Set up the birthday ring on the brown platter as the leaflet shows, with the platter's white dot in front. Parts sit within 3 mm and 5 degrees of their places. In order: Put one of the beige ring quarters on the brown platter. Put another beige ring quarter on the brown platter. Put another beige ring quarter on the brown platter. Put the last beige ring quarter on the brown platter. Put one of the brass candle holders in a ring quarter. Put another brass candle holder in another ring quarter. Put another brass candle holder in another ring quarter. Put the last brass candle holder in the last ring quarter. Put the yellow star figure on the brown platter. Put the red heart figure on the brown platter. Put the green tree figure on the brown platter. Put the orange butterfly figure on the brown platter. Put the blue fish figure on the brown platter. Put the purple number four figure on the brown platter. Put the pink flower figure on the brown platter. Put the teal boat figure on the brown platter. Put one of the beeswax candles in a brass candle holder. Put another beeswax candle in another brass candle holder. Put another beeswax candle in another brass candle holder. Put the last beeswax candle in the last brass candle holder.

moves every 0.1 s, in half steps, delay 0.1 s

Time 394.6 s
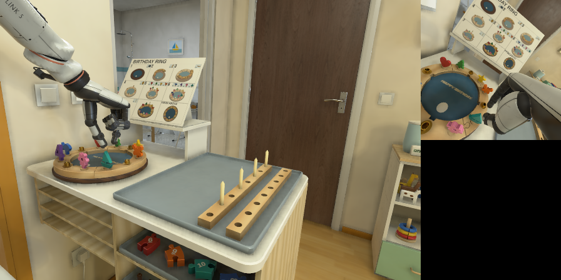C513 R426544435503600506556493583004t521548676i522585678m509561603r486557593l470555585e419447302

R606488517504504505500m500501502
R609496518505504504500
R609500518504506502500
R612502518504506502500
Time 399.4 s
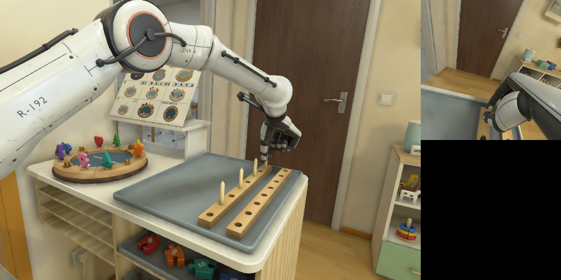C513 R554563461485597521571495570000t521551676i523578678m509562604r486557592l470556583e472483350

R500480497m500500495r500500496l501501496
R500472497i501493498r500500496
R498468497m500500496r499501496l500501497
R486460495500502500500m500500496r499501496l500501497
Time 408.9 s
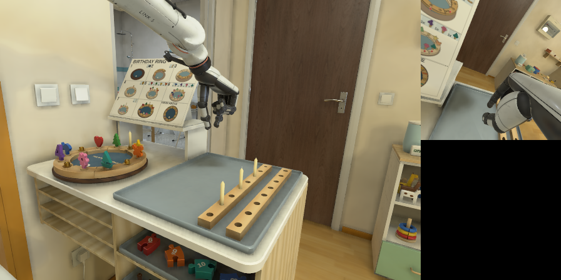C513 R506533452498600508574496567005t522548677i522585678m509562605r486557594l470555584e436453331

R591510459496478495500
R588514458496480495500
R584520459498480494500
R582528460498480494500
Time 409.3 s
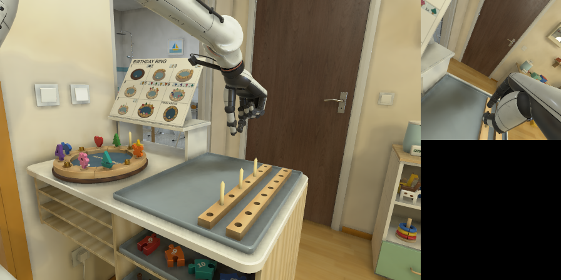C513 R528536442500600505560496580005t522548677i522585678m509562605r486557594l470555584e446457331

R574540466499484496500
R561550471499486496500
R536550481
R515542489500498500500
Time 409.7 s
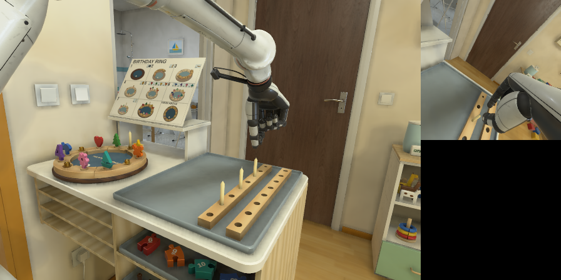C513 R541546436502600504551496586005t522548677i522585678m509562605r486557594l470555584e455461333

R502524496500500500500
hold
hold
hold
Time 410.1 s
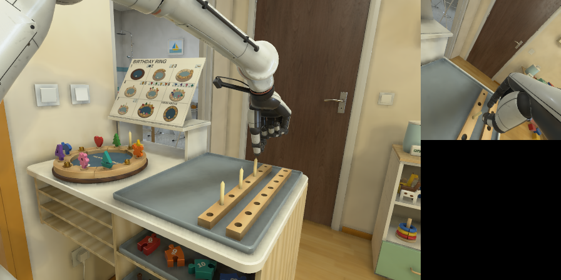C513 R541549436502600504551496586005t522548677i522585678m509562605r486557594l470555584e455461333

R493520500
R488538504
R490548503
R497544500
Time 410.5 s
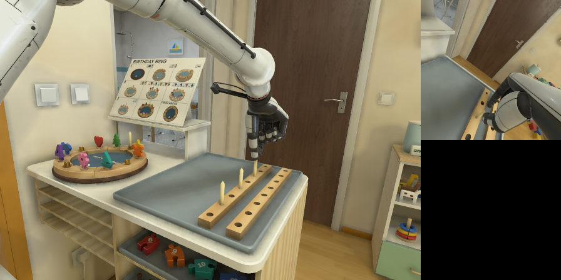C513 R540554437502600504551496586005t522548677i522585678m509562605r486557594l470555584e455461334

R500544497
R502538499
R500522497
hold
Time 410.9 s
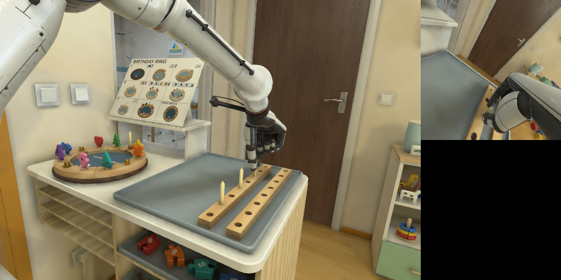C513 R540562437502600503551496586005t522548677i522585678m509562605r486557594l470555584e457463336

hold
hold
Rt500504500i500499501
Rt499506500i500497501
Rt500506500i501495500
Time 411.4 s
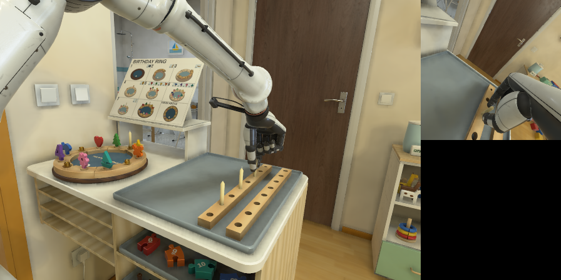C513 R539563437502600504551496586004t522548677i522585678m509562605r486557594l470555584e457463336

Rt500506500i501493500
Rt500505500i501493500
Rt500504498i500496498r500500499
Rt501507497i501493497m500500496r500500496l500501497
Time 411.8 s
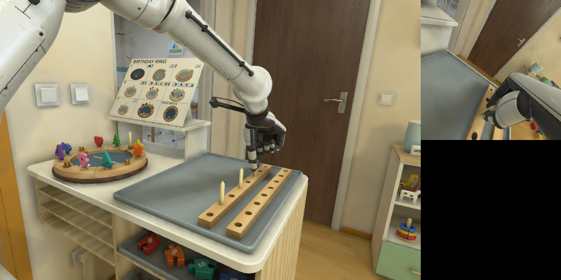C513 R539562437502600504551496586000t521553678i523581680m509562605r486557594l470555584e457463336

Rt501509496i501493496l501501496
Ri501492497m500500495r500500496
R502490496m500500495r500500496l501501496
R502480496r500500496
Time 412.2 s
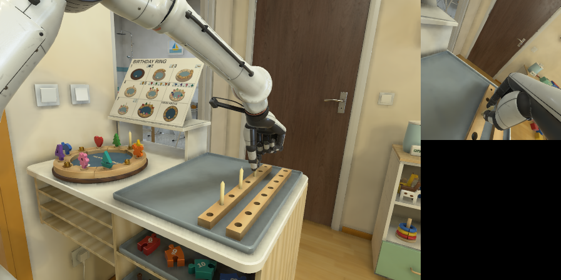C513 R539563437502600504551496586000t521554676i523581678m509562601r486557590l470556581e457463336

R500474497i501492498m500500496r500501496l501501497
R499470498m500500496r500501496l500501497
R490458500
R475448503500498500500t501508498m500500496r499501496l500501497
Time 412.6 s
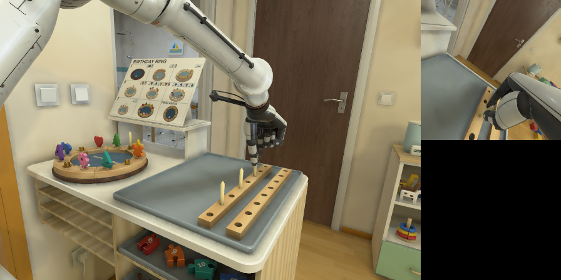C513 R539557437502600504551496586000t521554676i523581678m509563596r486558585l470558577e456462335

R449446512500496500500m500500496l500501497
R424452518
R409462521500496500500m500501497r500502498l500501498
R406474521500494500500
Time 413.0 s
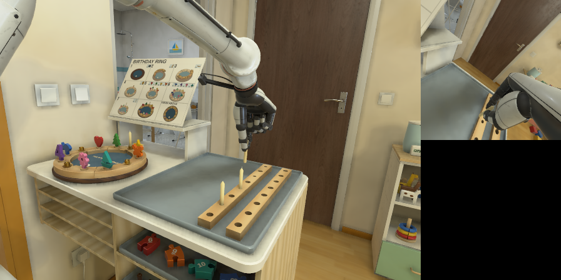C513 R528546440502600504550495587000t521554676i523581678m509563591r486558581l469559573e448457331

R402484521500494503500
R400488523500496503500
R400490523500496503500
R400492523498494501500
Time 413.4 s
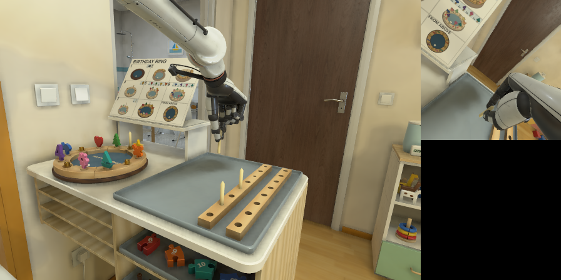C513 R504541446503600504546495588000t521554676i523581678m509564590r486560580l469560572e436452327

R403494523498494501500
R402496524501494502500
R399494524501494502500
R399494524500494503500
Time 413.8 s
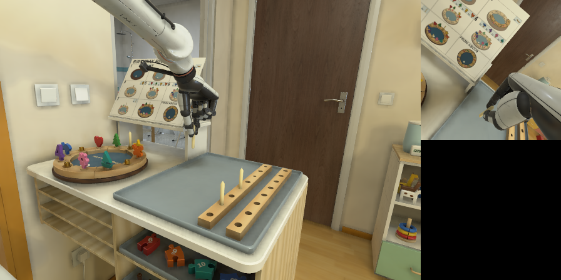C513 R482539452503600504543495590000t521554676i523581678m509564590r486560580l469560572e429450324

R403494523500494503500
R400496523
R400496523501496502500
R403494523501494502500
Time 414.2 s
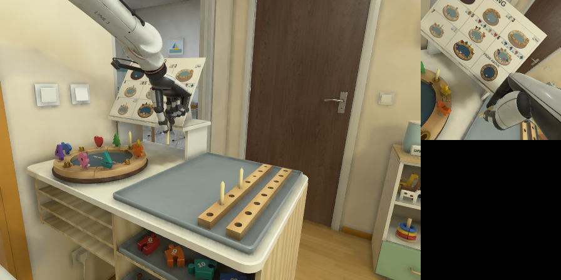C513 R462538457502600504540496591000t521554676i523581678m509564590r486560580l469560572e426450324

R400492523500494503500
R400492523500494503500
R400496523501494502500
R399496524501494502500
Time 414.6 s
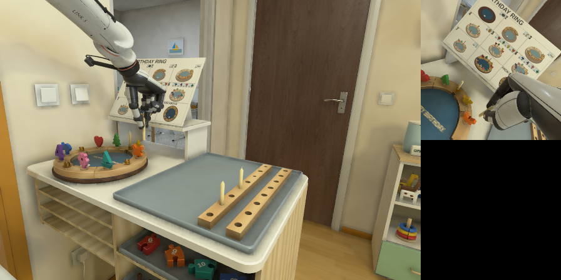C513 R437536463502600504536496593000t521554676i523581678m509564590r486560580l469560572e421450326

R403494523
R403494523501496502500
R400496523501494502500
R403498523498494501500
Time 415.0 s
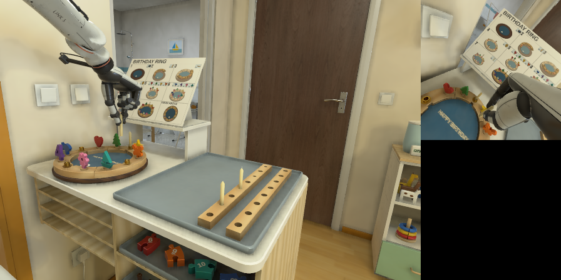C513 R417535469502600504534495594000t521554676i523581678m509564590r486560580l469560572e418451330

R405500522500494503500
R406506521501494502500
R406512521
R411520520501496502500
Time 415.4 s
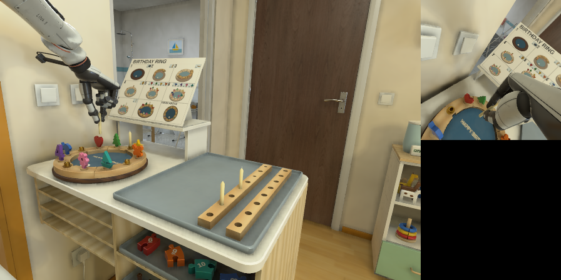C513 R396535474502600504530496595000t521554676i523581678m509564590r486560580l469560572e412454337

R424534518501496502500
R439548514501496502500
R465548506
R488538501
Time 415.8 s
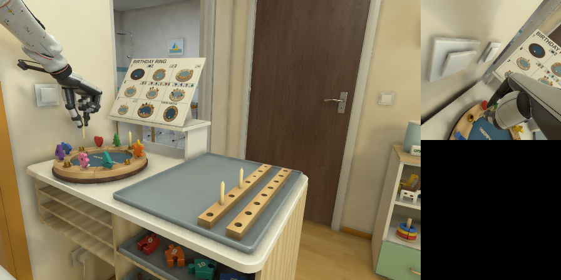C513 R377544479502600503527496596000t521554676i523581678m509564590r486560580l469560572e405460345

R500522497
hold
hold
hold
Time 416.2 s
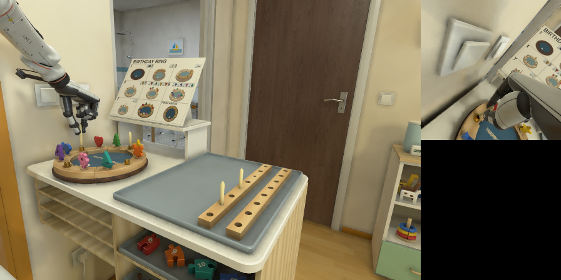C513 R377548479501600504527496596000t521554676i523581678m509564590r486560580l469560572e405460346

R500502497
R499506496
R498510494
R499510496
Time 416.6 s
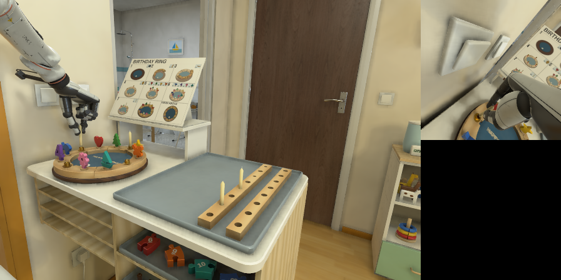C513 R376549479501600504527496596000t521554676i523581678m509564590r486560580l469560572e405460346

R502510496
R503510498
R503510498
R500512497
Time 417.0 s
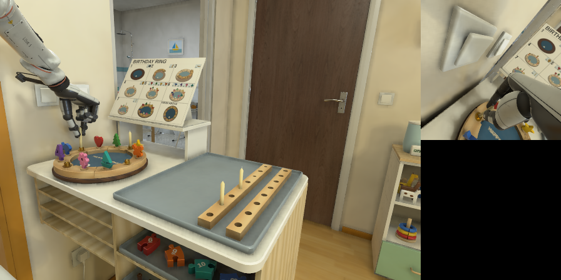C513 R377551479501600504527496596000t521554676i523581678m509564590r486560580l469560572e405460346

R500512497
R500512497
R502510496
R502510496
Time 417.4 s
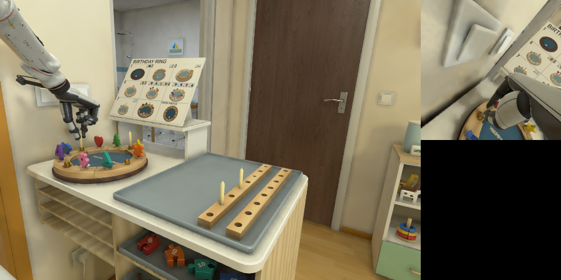C513 R376554479501600504527496596000t521554676i523581678m509564590r486560580l469560572e405461346

R502508496
hold
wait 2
Rt500504499i501496499
Rt500501500i500499500
